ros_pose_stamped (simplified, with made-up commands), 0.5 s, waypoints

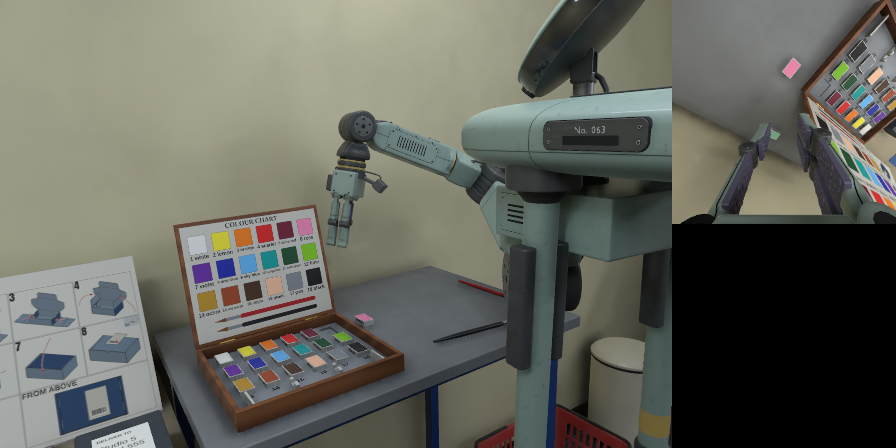R 583 218 181, -1 22 -97, -71 68 16, 34. Base. Camera -354 620 422, 90 -38 -20, -40 -92 -6
pose: {position: {x: 0.5834, y: 0.2177, z: 0.1812}, orientation: {x: -0.385, y: 0.916, z: 0.106, w: 0.038}}
gripper: {position: 0.0340}
base: {forward: 0.0000, left: 0.0000, turn_left: 0.000}

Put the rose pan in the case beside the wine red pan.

pose: {position: {x: 0.5292, y: 0.2014, z: 0.0931}, orientation: {x: -0.117, y: 0.993, z: 0.021, w: 0.002}}
base: {forward: 0.0000, left: -0.0001, turn_left: 0.000}
